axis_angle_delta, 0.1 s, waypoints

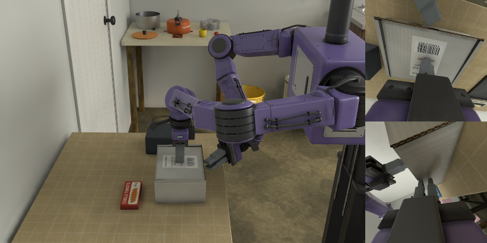R 392 1 70, 73 65 -20, -26 -1 -97, 12. L 491 13 96, 1 0 -100, -4 100 0, 0. Base. Camera 452 1153 816, 2 -89 -46, -100 -2 0

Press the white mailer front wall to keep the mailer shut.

right position: 0.0 0.0 0.0; rotation: -0.46 0.40 -0.79 0.1; gripper: 1.2
left position: -4.0 -0.1 0.0; rotation: -0.58 0.78 0.22 0.7
base: 0.0 0.0 0.0
